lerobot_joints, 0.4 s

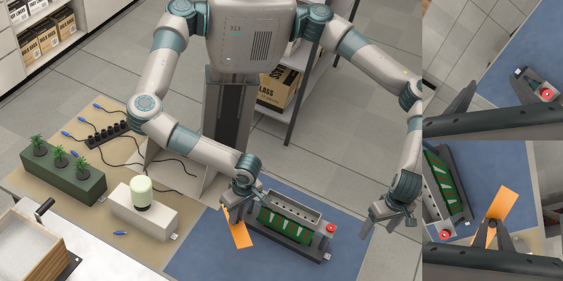R joints 83 19 -94 83 -96 83 32, 659 -60 178, 0 0 -100, 55 -84 0, 21. L joints 82 45 -93 72 87 -80 -139, 707 396 168, 0 0 -100, 23 -97 0, 90. Torso joints 821. Base. Camera 1429 -275 1414, -66 9 -74, 6 100 7
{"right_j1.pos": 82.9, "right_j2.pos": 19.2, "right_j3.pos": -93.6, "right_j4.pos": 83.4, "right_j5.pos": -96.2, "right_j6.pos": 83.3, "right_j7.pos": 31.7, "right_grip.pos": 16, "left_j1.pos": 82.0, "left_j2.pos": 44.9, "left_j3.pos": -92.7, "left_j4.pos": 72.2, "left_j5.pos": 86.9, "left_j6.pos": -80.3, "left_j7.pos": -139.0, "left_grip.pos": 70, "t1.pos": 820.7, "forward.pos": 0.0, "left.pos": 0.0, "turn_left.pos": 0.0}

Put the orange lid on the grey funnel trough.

{"right_j1.pos": 86.2, "right_j2.pos": 10.0, "right_j3.pos": -92.0, "right_j4.pos": 81.5, "right_j5.pos": -93.4, "right_j6.pos": 86.4, "right_j7.pos": 18.0, "right_grip.pos": 0, "left_j1.pos": 82.0, "left_j2.pos": 44.9, "left_j3.pos": -92.7, "left_j4.pos": 72.2, "left_j5.pos": 86.9, "left_j6.pos": -80.3, "left_j7.pos": -139.0, "left_grip.pos": 70, "t1.pos": 820.7, "forward.pos": 0.0, "left.pos": 0.0, "turn_left.pos": 0.0}
